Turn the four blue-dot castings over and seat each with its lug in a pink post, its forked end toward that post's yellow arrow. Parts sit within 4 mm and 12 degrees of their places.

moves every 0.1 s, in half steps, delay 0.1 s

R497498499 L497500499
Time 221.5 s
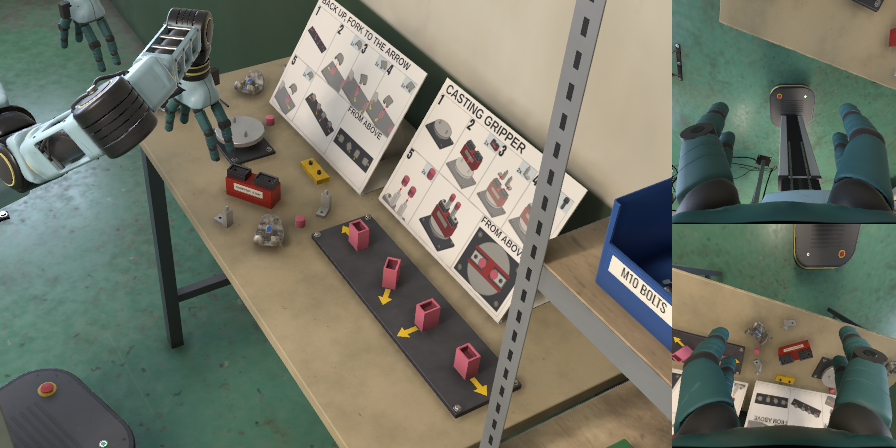C540 R440749595500600500427500568112t519434631i519566631m481566631r481434631e422689521 L375746666500600500573500432112t519566631i519434631m481434631r481566631e304703692

R497500499
R500502500507496506500
R504506500516492513500
R512510502528486523500e517550466
R515518505540480531500e521572455 L497498499
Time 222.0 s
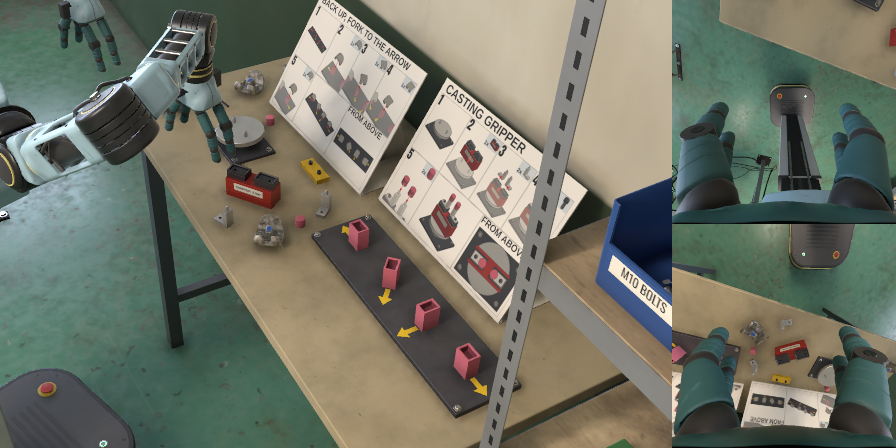C540 R440749596494600507425491565112t519434631i519566631m481566631r481434631e424694518 L375746666500600500573500432112t519566631i519434631m481434631r481566631e304703692

R517526510555472536500e526600451
R515536522567466540500e530628450
R508544538580460539500e533654463
R499550556590458538500e531672481
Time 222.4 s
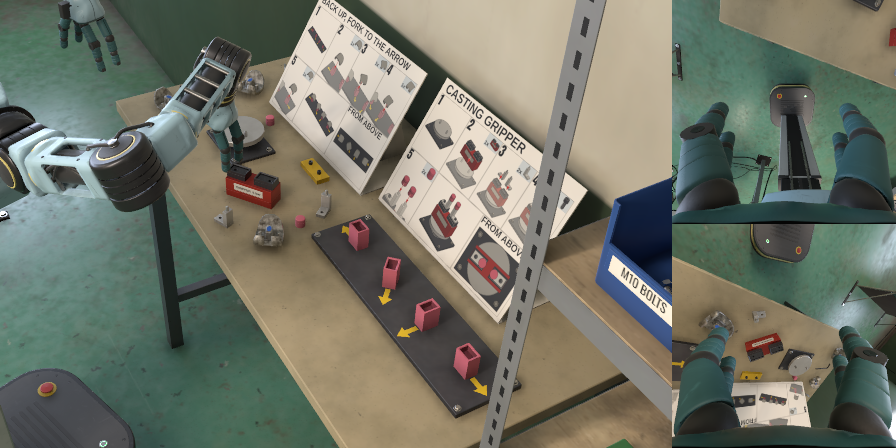C540 R443753598472590533421459546112t519434631i519566631m481566631r481434631e427706511 L375746665500600500573500432112t519566631i519434631m481434631r481566631e304703692

R484552575599456532500e525682503
R470550593603458528500e517684526
R453542609602462524500e512676553
R437534619598466519500e505662573
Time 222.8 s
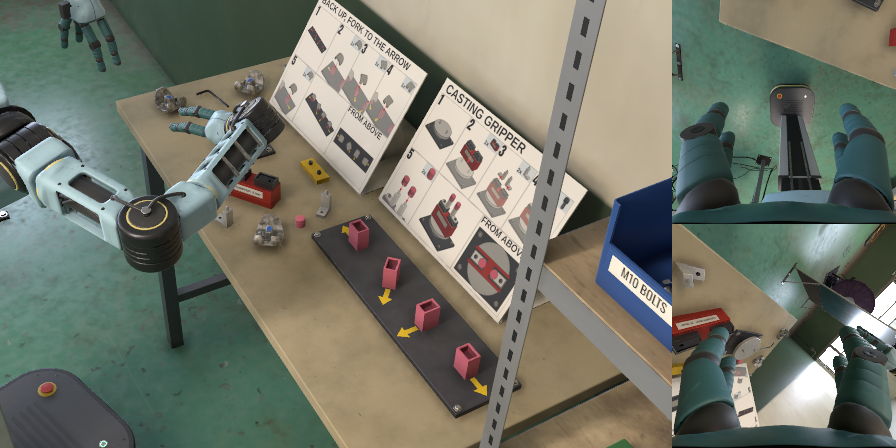C540 R440761611445555563427432495112t519434631i519566631m481566631r481434631e431735510 L375746665500600500573500432112t519566631i519434631m481434631r481566631e304703692

R427522621589472514500e500640586
R423510614579478510500e494616588
R425502598566484509500e491590581
R434498578552488505500e490566568
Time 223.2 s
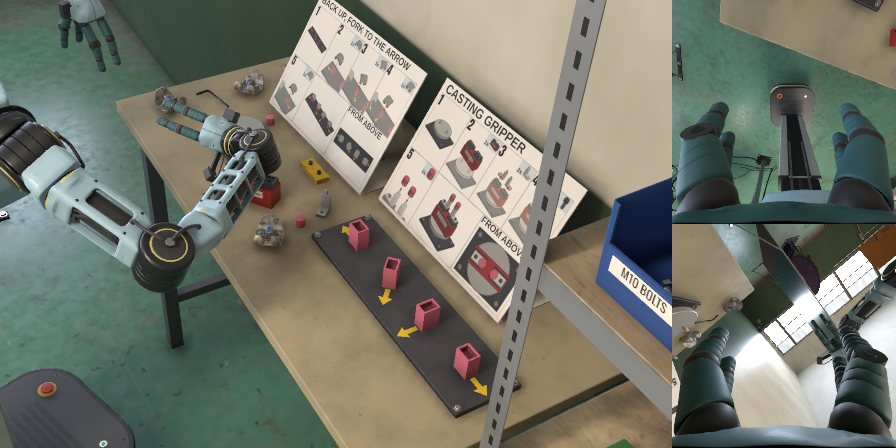C540 R429764631430515570437440450112t519434631i519566631m481566631r481434631e432759523 L375746666500600500573500432112t519566631i519434631m481434631r481566631e304703692

R451496551534492504500e493542548
R471496529518496502500
hold
hold
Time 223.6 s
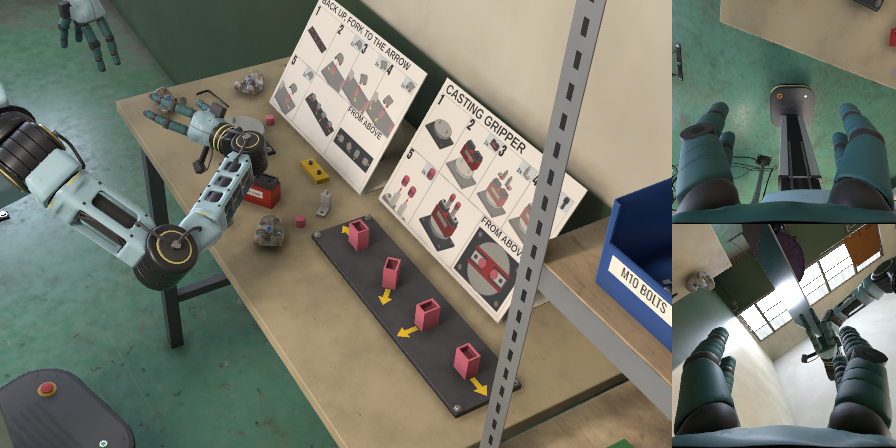C540 R422763639427500568441449437112t519434631i519566631m481566631r481434631e431768532 L375746666500600500573500432112t519566631i519434631m481434631r481566631e304703692

hold
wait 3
R495498498
hold
hold
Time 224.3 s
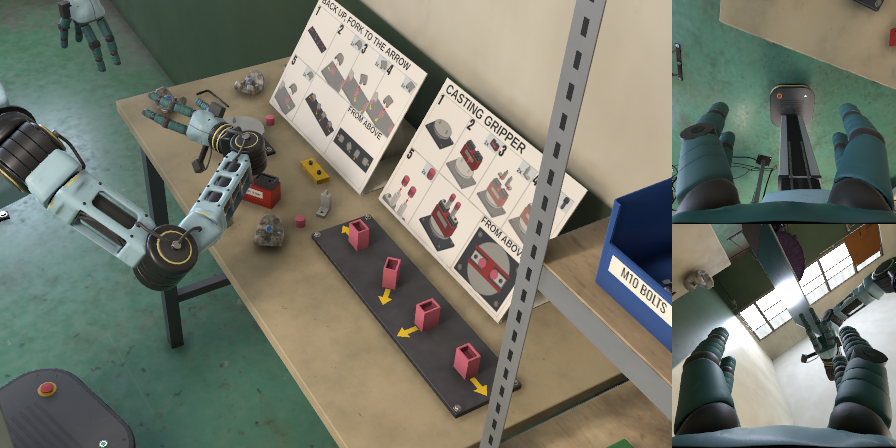C540 R421763639427500568441450437112t519434631i519566631m481566631r481434631e430768532 L375746666500600500573500432112t519566631i519434631m481434631r481566631e304703692

hold
R497498499502500499500t500502500i500498500m500498500r500502500 L505508513503500497500t500498500i500502500m500502500r500497500
Rt500512500i500488500m500488500r500512500 L512520530506502493500t500488500i500512500m500512500r500488500
L526540556509502490500t500488500i500512500m500512500r500488500
Rt500511500i500489500m500489500r500511500 L539558582509502490500t500489500i500511500m500511500r500489500
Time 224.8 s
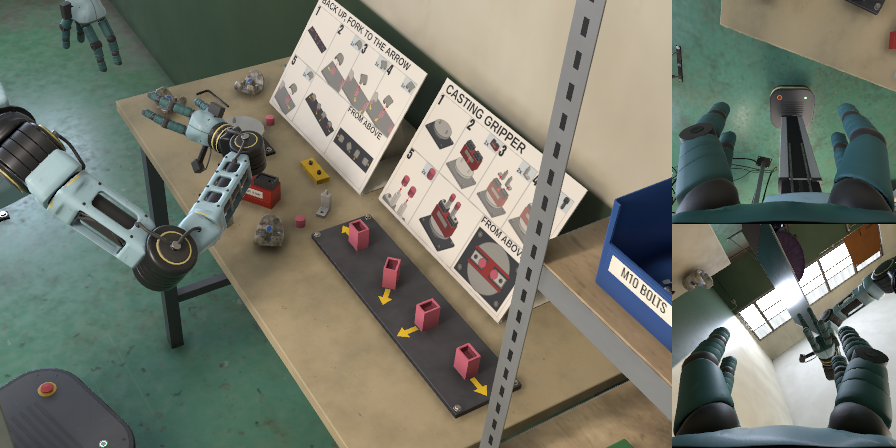C540 R421763639427500568441450436109t519438631i519563632m481563632r481437632e430768532 L376747667501600501573500432109t519562631i519437631m481437631r481562631e304704693

Rt500502500i500497500m500497500r500503500 L549574601509502490500t500498500i500501500m500501500r500499500
Rt500512501i500481501m500481501r500519501 L555586614509502490500t500492501i500513502m500513502r500487502
R497500499t500503500i500496500m500496500r500504500 L558594619512502491500t500496500i500504500m500504500r500496500
Rt500514500i500479500m500479500r500521500 L558598619512502491500i500502499m500502499r500497499e534544504
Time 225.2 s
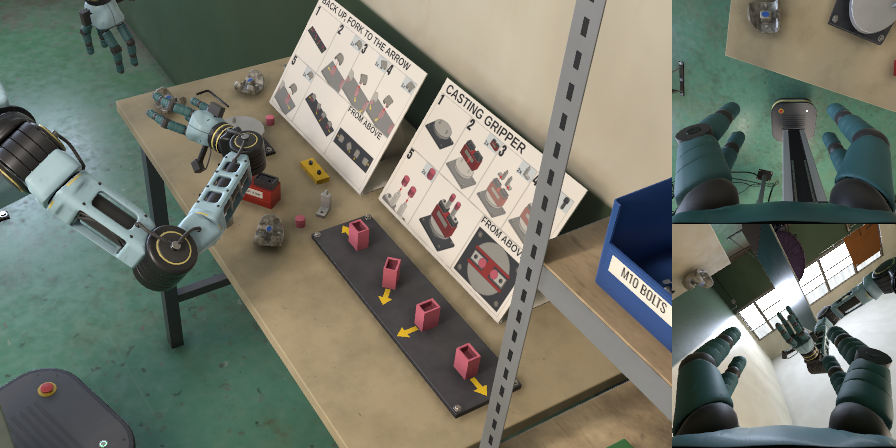C540 R421763639427500568441450436086t519449632i519551632m481551632r481449632e430768532 L384758682506600505572499431089t519552632i519447632m481447632r481553632e306710695

Rt500497499i500505499m500505499r500495499 L556602615512502491500t500501499r500503499
L554606610511502489500t500488500i500517500m500517500r500483500
L550608599511502489500t500499500i500501500m500501500r500499500
Rm500505499r500495499 L542608585511502489500t500491500i500515500m500515500r500485500
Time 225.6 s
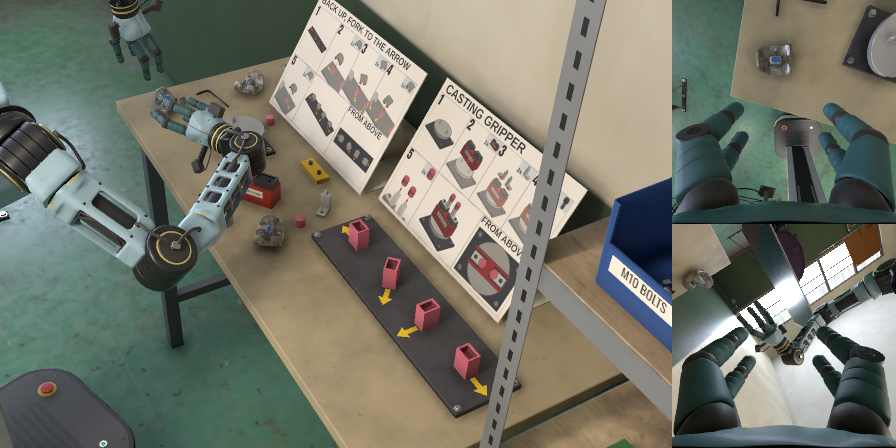C540 R421763639427500568441450436075t519453631i519544632m481544632r481456632e430768532 L394775701509599509571500430078t519547631i519452632m481452632r481547632e311718695

L531600563t500506499i500493499m500493499r500507499
L523588542508500493500
L515570526
L508554514
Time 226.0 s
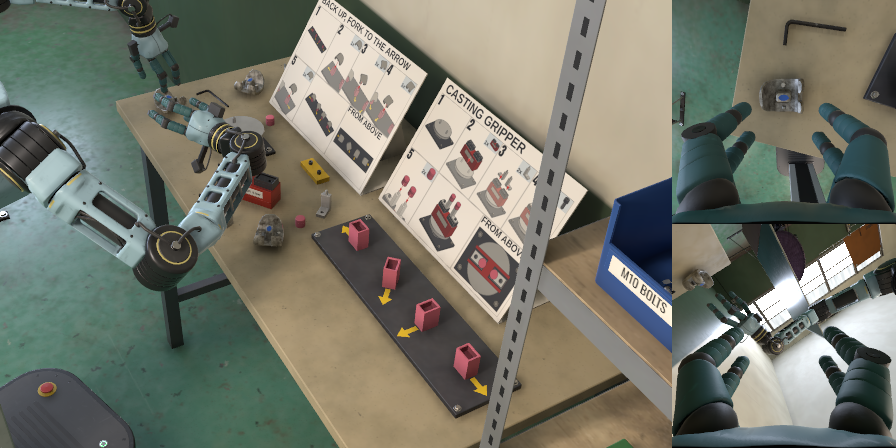C540 R421763639427500568441450436083t519450631i519549632m481549631r481451631e430768532 L400791713513598513571500429074t519546631i519456632m481456632r481544632e317726694

L503532507
hold
hold
hold
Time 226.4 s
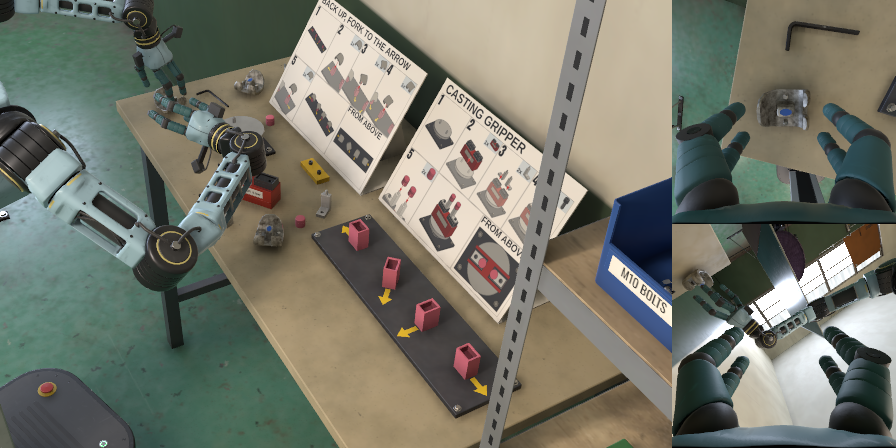C540 R421763639427500568441450436083t519450631i519549631m481549631r481451631e430768532 L401798715514598515571500430080t519548631i519452631m481452631r481548631e319730693

hold
hold
hold
L497498497
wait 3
L497506499500498500500
L500514500500494500500
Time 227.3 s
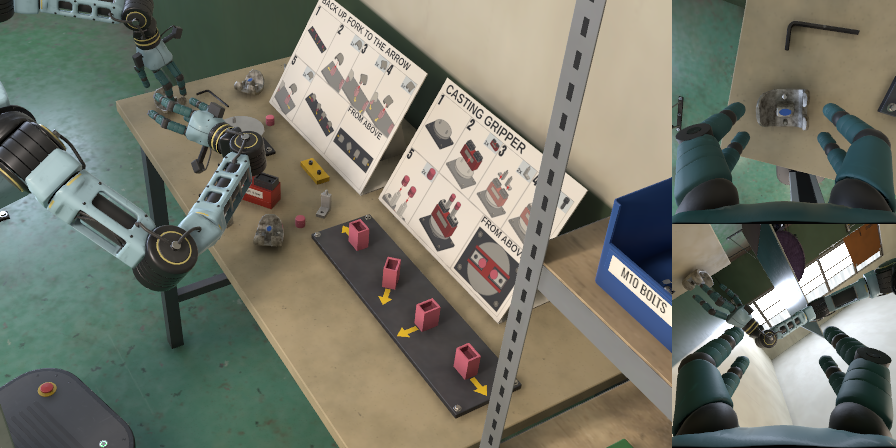C540 R421763639427500568441450436083t519450631i519549631m481549631r481451631e430768532 L401798715515598515571500430080t519548631i519452631m481452631r481548631e319730693

L503528501
L505538502
L504538505
L501532504
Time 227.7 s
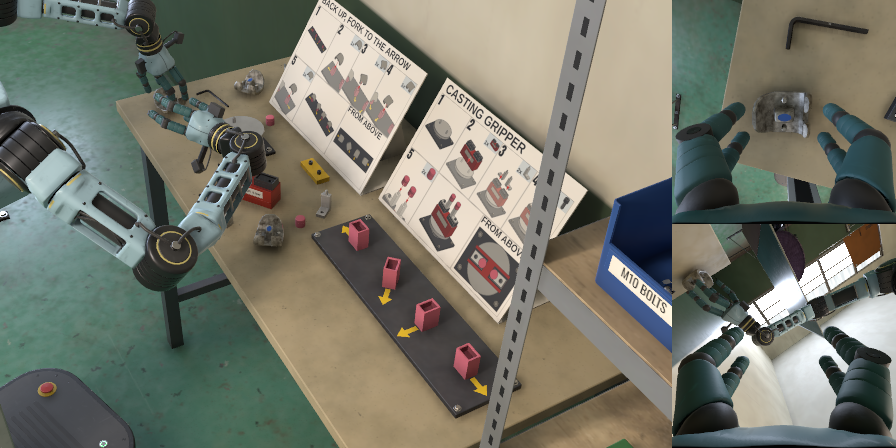C540 R421763639427500568441450436083t519450631i519549631m481549631r481451631e430768532 L402803715514598515573500431081t519548631i519452631m481452631r481548631e320732693

L501520502
hold
hold
hold
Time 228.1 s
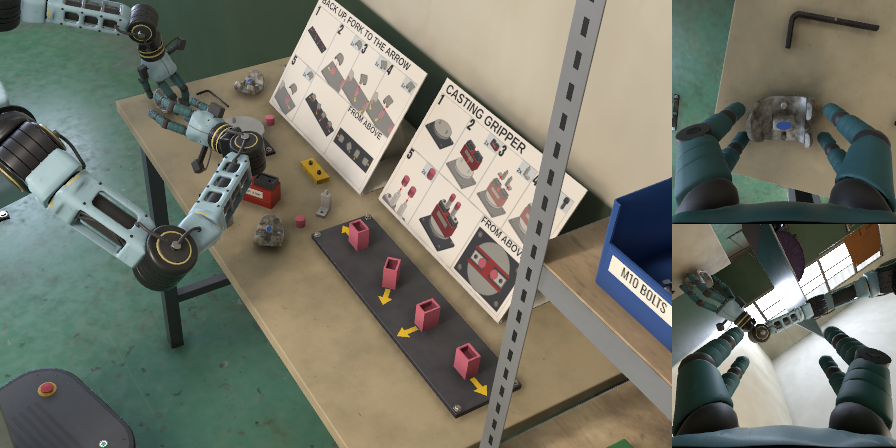C540 R421763639427500568441450436083t519450631i519549631m481549631r481451631e430768532 L403806716514598515573500431081t519548631i519452631m481452631r481548631e322734692

hold
L496502501t500494500i500505500m500505500r500495500
R499498498 L496502501500502500500
L498504501t500494500i500505500m500505500
L498502501500504500500t500494500i500505500m500505500r500495500
L498502501t500494500i500505500m500505500r500495500
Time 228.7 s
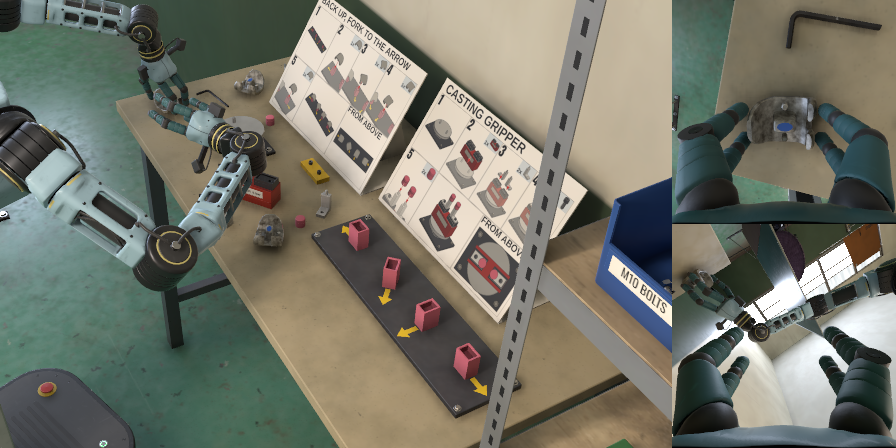C540 R421763639427500568441450436083t519450631i519549631m481549631r481451631e430768532 L403807716514598515572500431071t519543631i519456631m481456631r481544631e322734692

Lt500499500i500505500m500505500r500495500
Li500501500m500505500r500495500
Lm500505500r500501500
Lt500499500m500501500r500499500
Lt500489500i500515499m500513499r500485499
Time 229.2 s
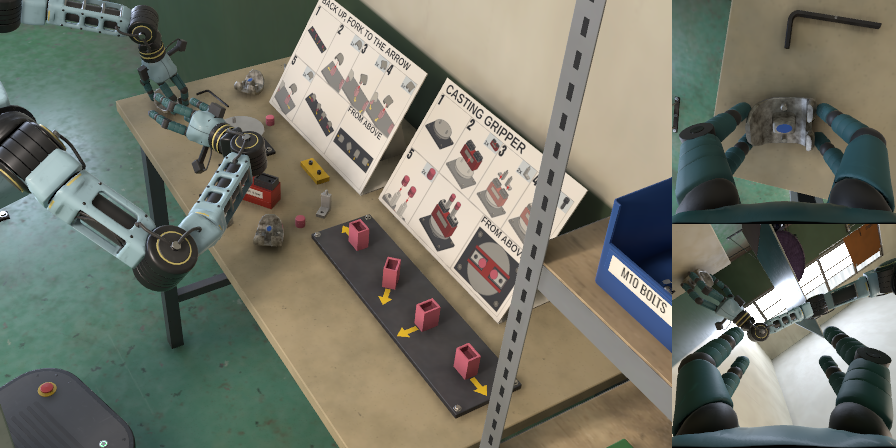C540 R422763639427500568441450436083t519450631i519549631m481549631r481451631e430768532 L403807716514598515571500430067t519541631i519458631m481461631r481542631e322735692

Lt500479497i500529495m500527494r500470494
L497496499t500473495i500539490m500538489r500460489
R496500500 L494480496
R494500500 L491460493
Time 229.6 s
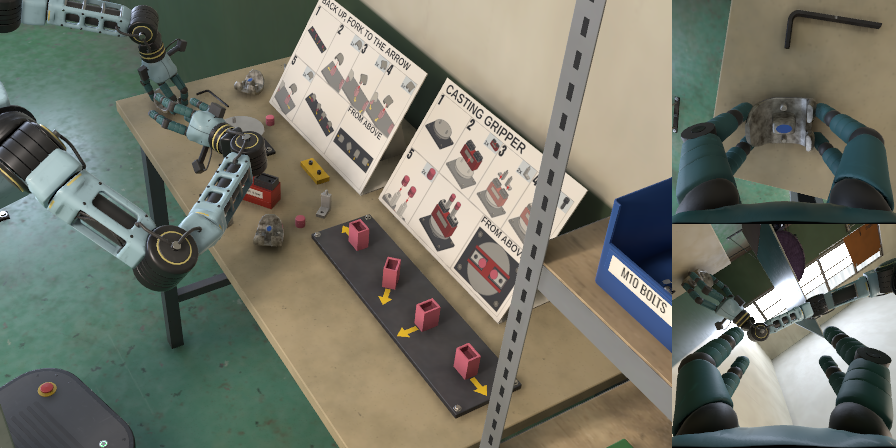C540 R422763639427500568441450436083t519450631i519549631m481549631r481451631e430768532 L403807716514598515571500430062t519538631i519460631m481463631r481539631e322735692

L486436486498498494500
R494498500 L483418479494494490500
R492498501 L480410471483490479500
R491498504 L477408464472484466500
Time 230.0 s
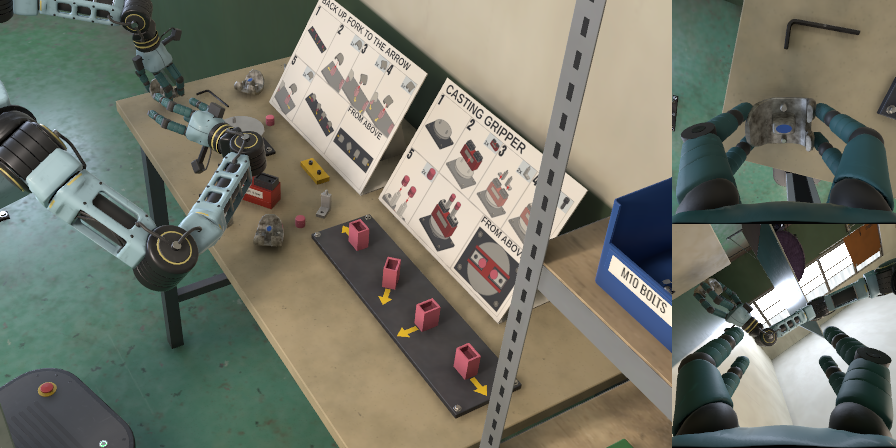C540 R421763639427500568441450436083t519450631i519549631m481549631r481451631e430768532 L401798714518598513573496431062t519538631i519460631m481463631r481539631e318731694

R488498507 L472410451462480457500e398486530
R485498510 L469410439453476452500e387496525
R480498514 L465414423448476450500e384506518
R477498518500502500500 L466420413443478449500e383516509
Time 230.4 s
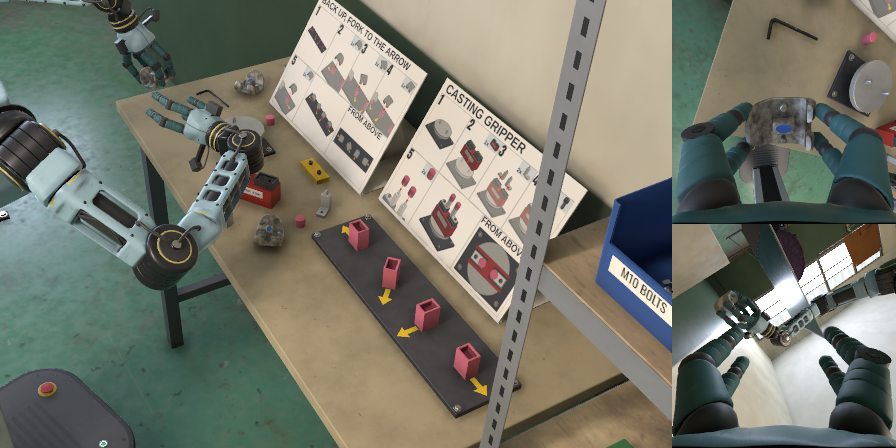C540 R420763641427500568441450436083t519450631i519549631m481549631r481451631e430769532 L398784706539592497575466444062t519538631i519460631m481463631r481539631e302727699

R474498521 L467426401440480451500e391522502
R472498522 L468432397437482454500e399526495
R471498524 L472442395434484457500e410526490
R469500525 L475448398432486458500e421534486
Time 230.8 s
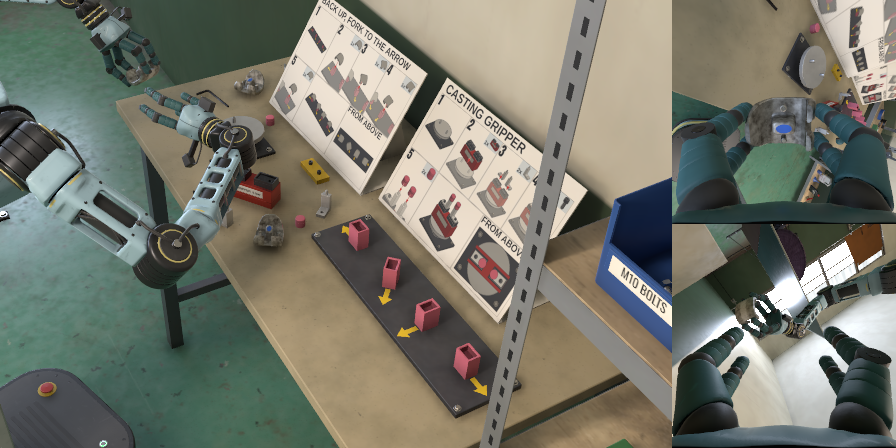C540 R416763644427500568441450437083t519450631i519549631m481549631r481451631e430770534 L393772689564573476566432469062t519538631i519460631m481463631r481538631e283730699

R468500528 L480458405431488461500e431540484
R465498527 L484466412429492461500e448546484
R465498527 L490476425430496463500e466558483
R467498526 L497482439433498466500
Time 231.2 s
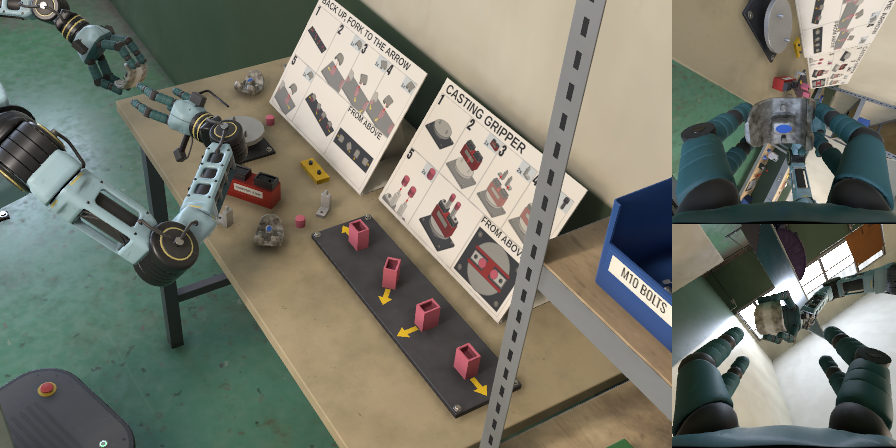C540 R410763649427500568441450437083t519450631i519549631m481549631r481451631e430772538 L391765673579544457550413503062t519538631i519460631m481463631r481538631e272736697

R469500525 L504490455440500472500
R473500524 L507494469450500477500
R474498521 L511498479466500483500
R475498518 L511498485479500491500
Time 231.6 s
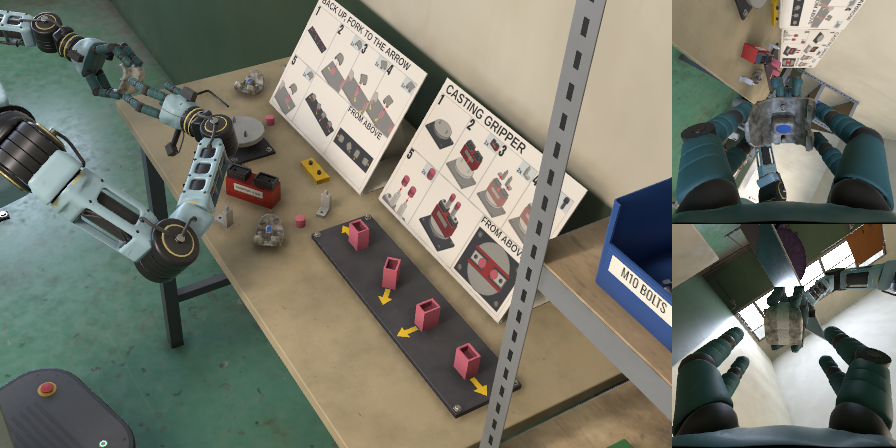C540 R406763654427500569441450437083t519450631i519549631m481549631r481451631e429773541 L392763666584516448537412532062t519538631i519460631m481463631r481538631e269746695

R481498512 L508498488
hold
L500498496499500498500
hold
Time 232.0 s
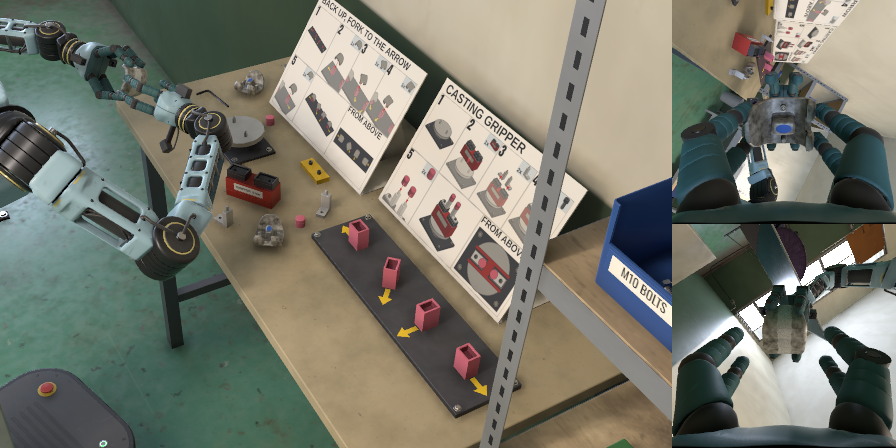C540 R403763656427500569441450437083t519450631i519549631m481549631r481451631e429774543 L393763665584511447534414537062t519538631i519460631m481463631r481538631e270750694

hold
hold
B502500498
B508501493
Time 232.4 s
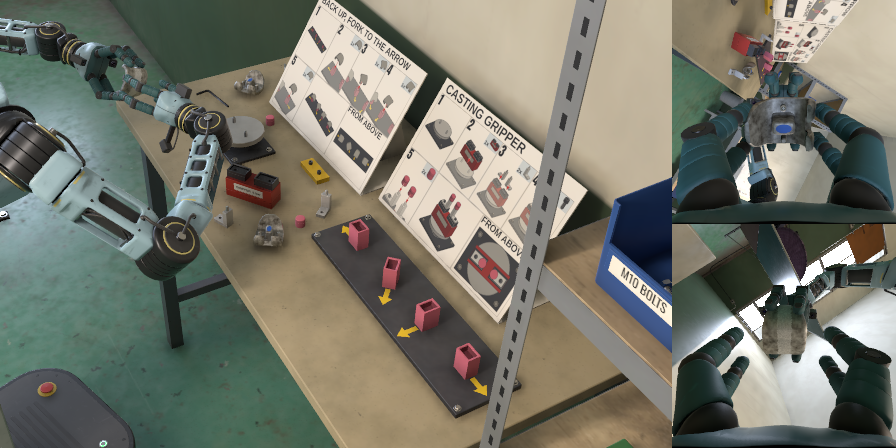C540 R403763656427500569441450437083t519450631i519549631m481549631r481451631e429774543 L393763665584510447534413537062t519538631i519460631m481463631r481538631e270751694

B518501485
B527502476
B535502469
B542502463
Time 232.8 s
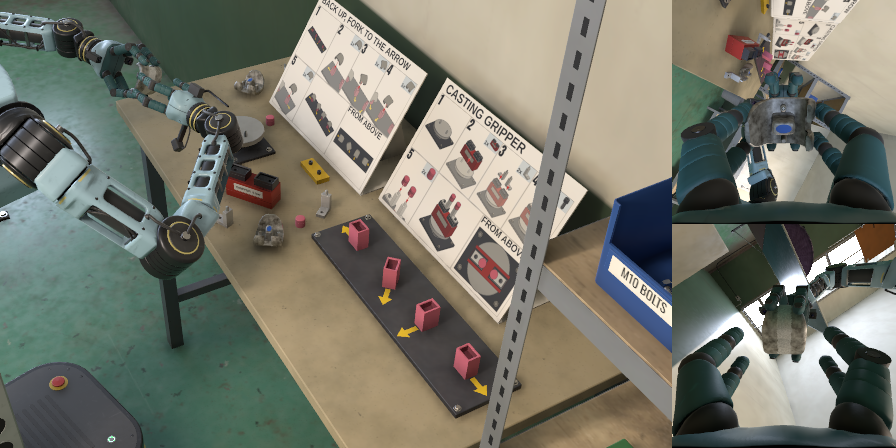C540 R412763658431500573437450440083t519450631i519549631m481549631r481451631e432774544 L403763667581510442536413535062t519538631i519460631m481463631r481538631e280751701

B548502459
B553502455
B555502452
B556502450
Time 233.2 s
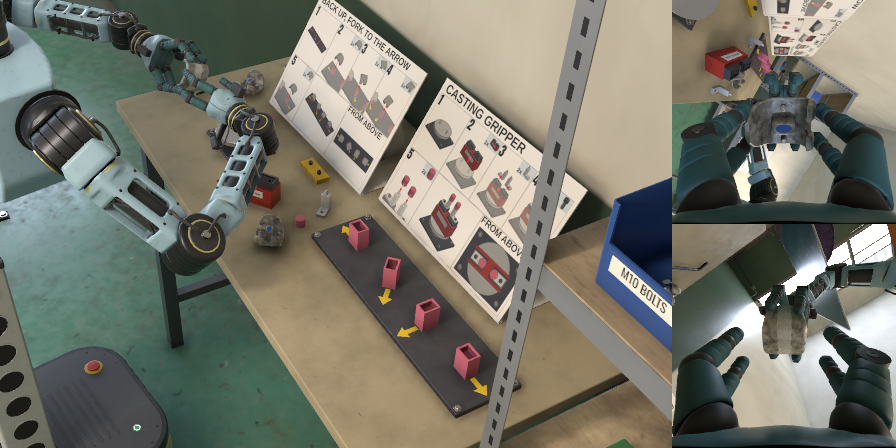C540 R437763662441500581430450449083t519450631i519549631m481549631r481451631e441774546 L429763672573510432540413530062t519538631i519460631m481463631r481538631e309751721

B556502451
B554502453
B550502457
R497498497 B545502461
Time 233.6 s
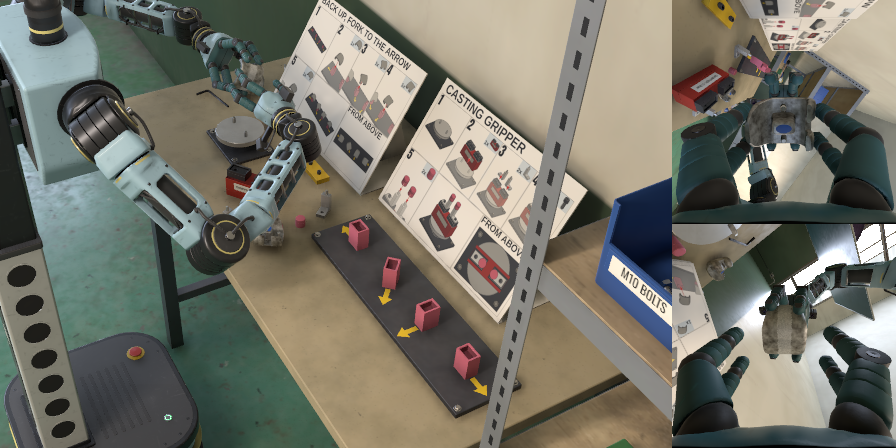C540 R464763662453500589423450460083t519450631i519549631m481549631r481451631e451773546 L458763673562510422544414524062t519538631i519460631m481463631r481538631e346751739

B538502467
B530502474
B521502481
B512501489
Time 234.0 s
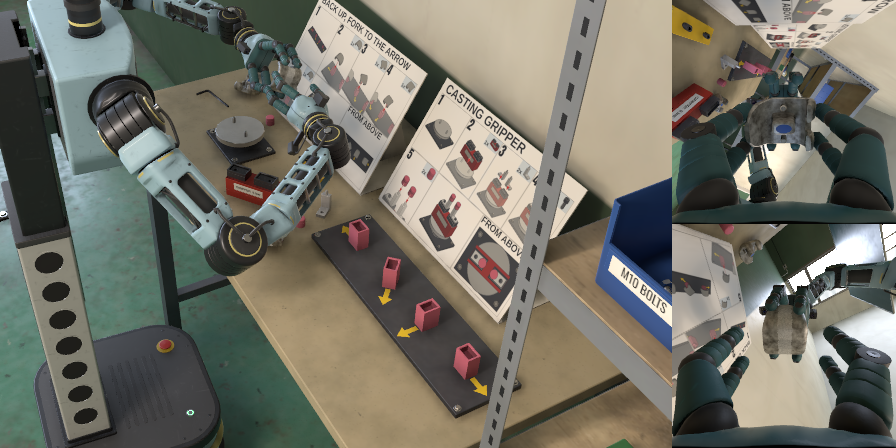C540 R482763660462500592420450467083t519450631i519549631m481549631r481451631e458773546 L476763671555510417546414520062t519538631i519460631m481463631r481538631e374750748

hold
hold
hold
hold
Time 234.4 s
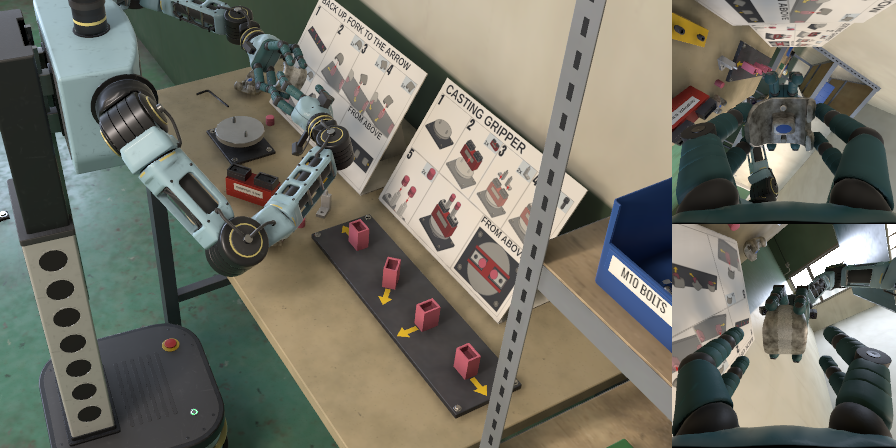C540 R483763659463500593419450468083t519450631i519549631m481549631r481451631e459773546 L477763671554510416546413519062t519538631i519460631m481463631r481538631e379750749

hold
R494500513499500503500t500505500i500496500m500495500r500505500
R484498526498498505500
R478498537t500505500m500495500r500505500
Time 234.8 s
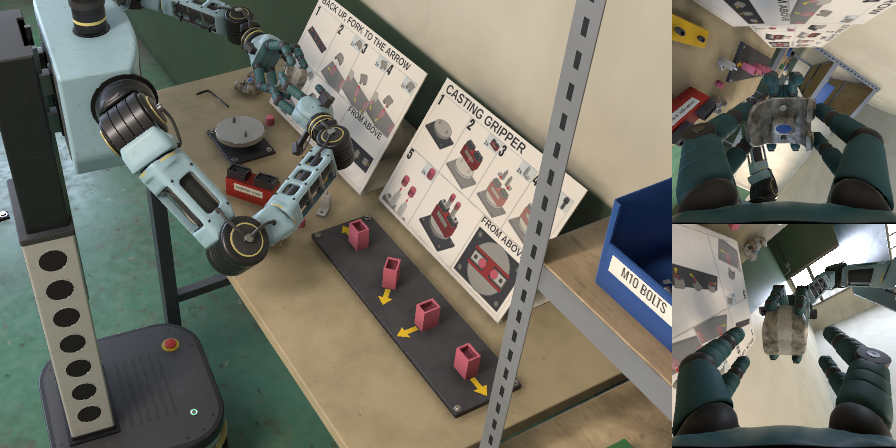C540 R483763660463500593420449468079t519453631i519548631m481548631r481452631e460774546 L478763671554510416546414519062t519538631i519460631m481463631r481538631e379751749

R479498539t500505500i500496500m500495500r500505500
R485498527t500505500i500496500m500495500r500505500
Rt500505500i500496500m500495500r500505500
Rt500505500i500496500m500495500r500505500
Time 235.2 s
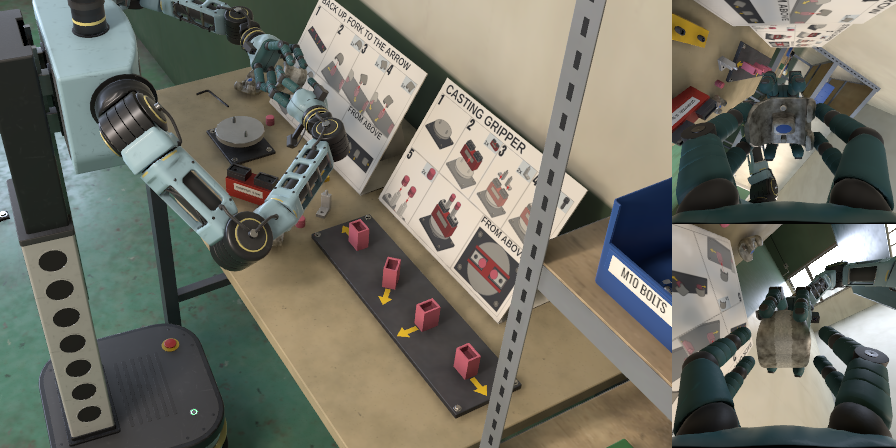C540 R480763666462500592421448467069t519459631i519544631m481542631r481458631e461774550 L478763671554510416546414519062t519538631i519460631m481463631r481538631e379751749

Rt500505500i500496500m500495500r500505500
Rt500505500i500496500m500495500r500505500
Rt500505500i500496500m500495500r500505500
Rt500505500i500496500m500495500r500505500
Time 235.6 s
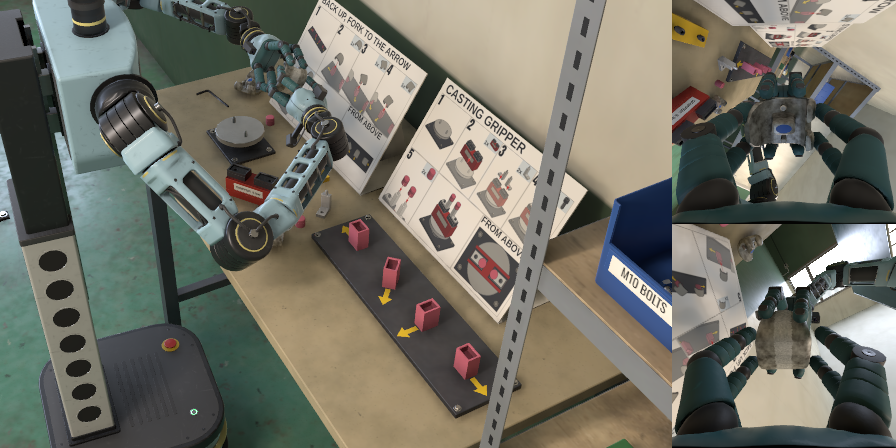C540 R480763666462500593421448468058t519465631i519539631m481536631r481464631e461774550 L478763671554510416546413519062t519538631i519460631m481463631r481538631e379751749

Rt500499500i500495500m500499500r500500499
Rt500499500i500495500r500499500
Ri500495500
Ri500495500
Rt500501500i500499500m500498500r500502500
Rt500511498i500485497m500484497r500516498
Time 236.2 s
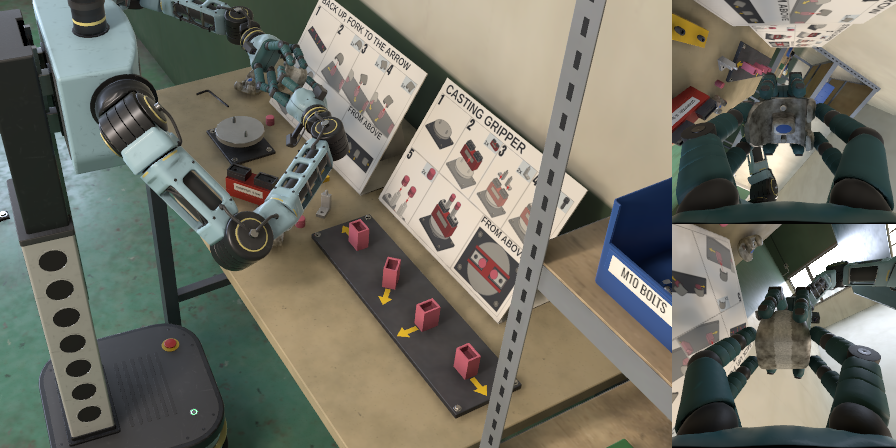C540 R480763666462500593421448468052t519465631i519533632m481535631r481464631e461774550 L478763671554510416546413519062t519538631i519460631m481463631r481538631e379751749

Rt500520496i500472492m500471493r500530493
Rt500525493i500463486m500463487r500537488
hold
hold
R499498496
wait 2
R497500499 L496498501t500487498i500520497m500519497r500480497
Lt500499500i500499500m500499500r500499500
Lt500502500i500498500m500498500r500502500
R497498499 Lt500504500i500497500m500497500r500504500
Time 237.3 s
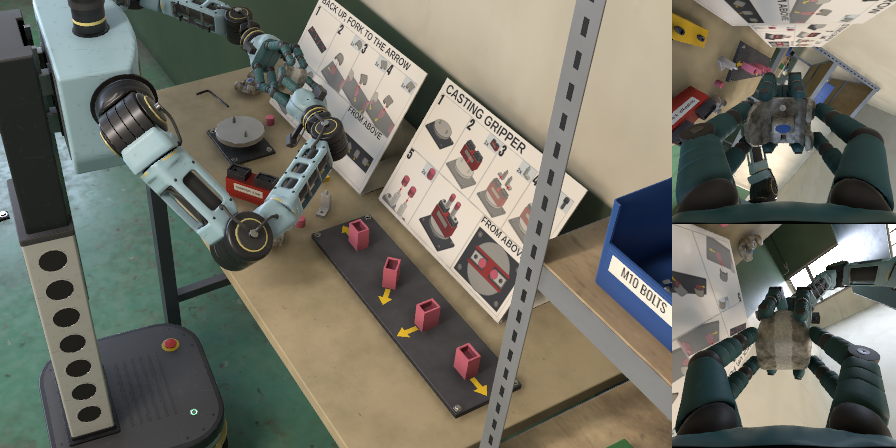C540 R480763666462500593421448467049t519467630i519532631m481534631r481466631e461775550 L478763671554510416546414519065t519539631i519458631m481461631r481539631e379751749

Lt500510500i500492500m500491500r500510500
R499496496 L494498502t500510500i500491500m500490500
R504496483 L487498511t500506500i500494500m500492500r500506500
R510496470 L482498524501500502500i500499500m500497500
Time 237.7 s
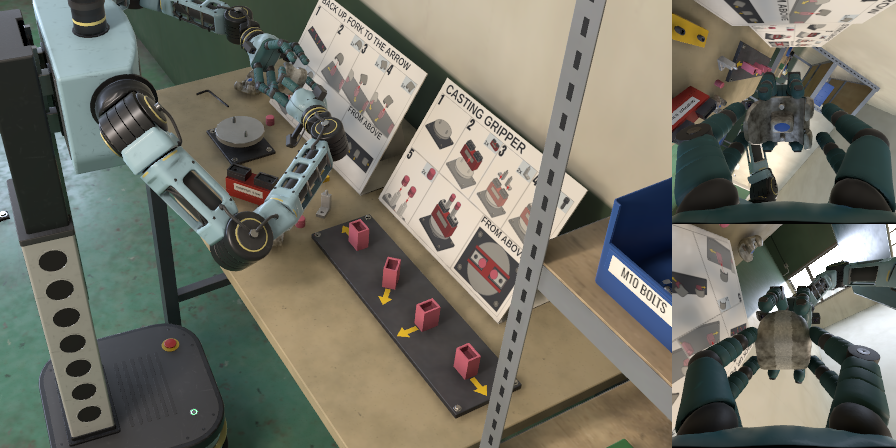C540 R480763666462500593421448468049t519467630i519532631m481533631r481466631e461775550 L478763671554510416546413519082t519548631i519450631m481452631r481547631e379751749

R515498456496500495500 L476498537501500508500i500502500
R520498447489500489500 L472498543503498518500
R522498442482500481500 L473500547506496532500
R526498440475498474500 L474502549509494544500
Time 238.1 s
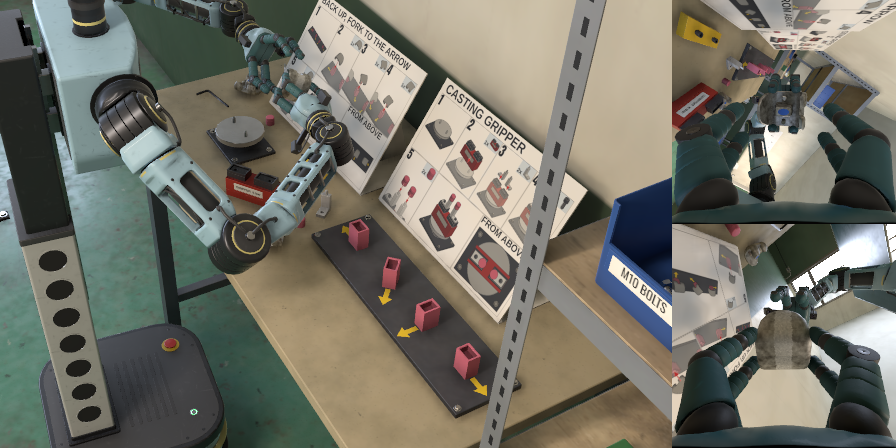C540 R483763659462504593419449470049t519467630i519532631m481533631r481466631e461772546 L474763678554514417551416519082t519549631i519451631m481451631r481548631e374748751

R527498438470496469500 L474504553510490552500
R531498432467496466500 L473506558512488558500
R534500422464494463500 L471510567513484561500
R539502414461492462500 L469512574515480565500
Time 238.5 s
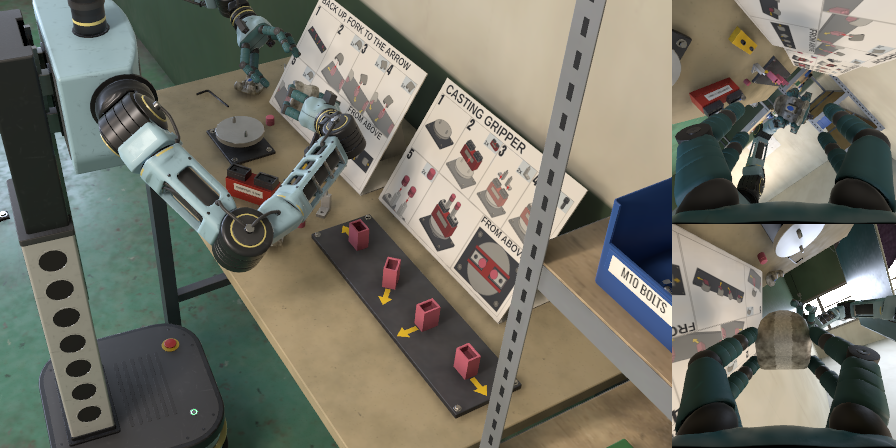C540 R488764649464526589412460476049t519467630i519532631m481533631r481466631e463764539 L470764687551534421572434518081t519549631i519451631m481451631r481548631e369740752

R544504403459490460500 L466518582517474566500
R550506397456488459500 L464522589518470568500
R552508391454488460500 L463526596520466567500
R553512389454486460500 L463528598522464567500
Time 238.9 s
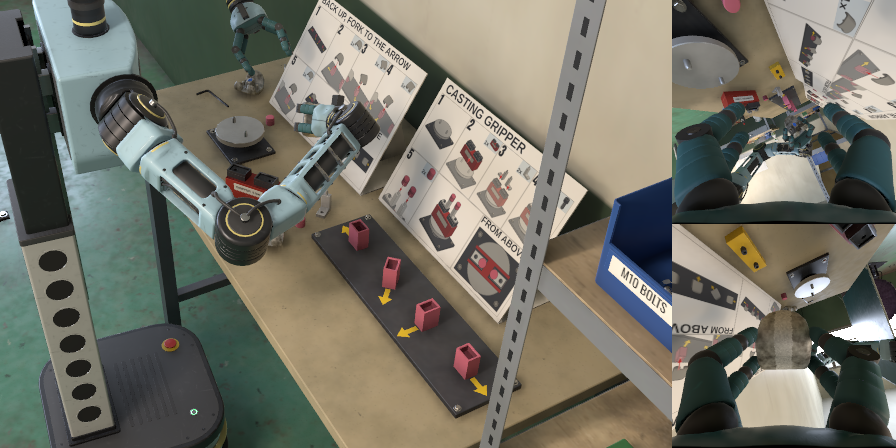C540 R495766633468553578406475478049t519467630i519532631m481533631r481466631e464754534 L464768700544558432589462525081t519549631i519451631m481451631r481548631e365734753

R552514387455484462500 L463532598523460564500
R553518389453482463500 L465536596524458561500
R551520394452480465500 L467540590527454558500
R547524400452480465500 L469542585528452555500
